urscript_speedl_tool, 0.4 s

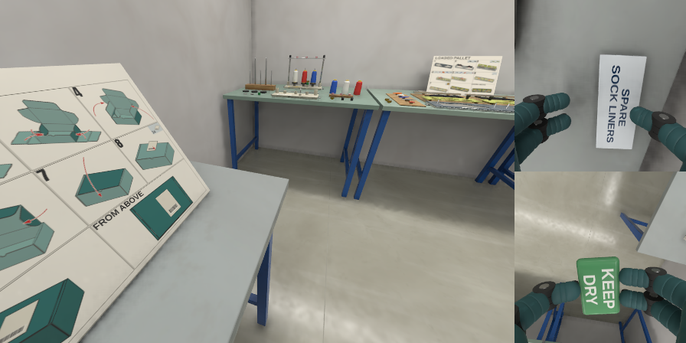R 252 -128 229, 0 98 21, -100 0 0, 34, tips 0 -27 130, 12 25 130, -12 25 130. L -753 247 71, 0 100 -1, -98 0 20, 58, tips 0 38 137, 12 -37 138, -12 -37 137. Base. Head 0 32. Camera 1060, 0 52 85, 100 0 0

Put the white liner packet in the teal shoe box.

speedl(in_tool([0.000, 0.000, 0.000, 0.00, 0.00, 0.00]), a=5) # right
rq_move(216) # right
set_thumb([0.000, 0.000, 0.000]) # right
set_index([0.000, 0.000, 0.000]) # right
set_middle([0.000, 0.000, 0.000]) # right
speedl(in_tool([-0.009, 0.058, 0.005, 0.00, 0.00, -0.02]), a=5) # left
rq_move(139) # left
set_thumb([0.000, 0.000, 0.000]) # left
set_index([0.000, 0.000, 0.000]) # left
set_middle([0.000, 0.000, 0.000]) # left
set_base([0.000, 0.000, 0.000])
set_head([0.00, 0.00])
